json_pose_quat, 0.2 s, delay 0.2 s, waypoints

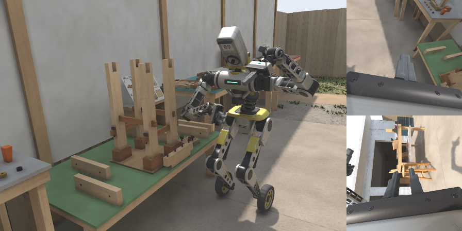R 435 127 400, 58 81 -8, 18 -22 -96, 22. L 567 322 640, 80 -29 -53, -32 -95 4, 0. Base. Camera 1650 867 846, -71 -65 -28, -66 75 -5
{"right": {"position": [0.435, 0.127, 0.400], "rotation": [0.610, -0.725, 0.125, -0.294], "gripper": 0.022}, "left": {"position": [0.567, 0.322, 0.640], "rotation": [0.095, 0.863, -0.133, 0.478], "gripper": 0.000}, "base": [0.000, 0.000, 0.000]}

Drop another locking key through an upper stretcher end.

{"right": {"rotation": [0.609, -0.726, 0.126, -0.294]}, "base": [0.000, 0.000, -0.129]}
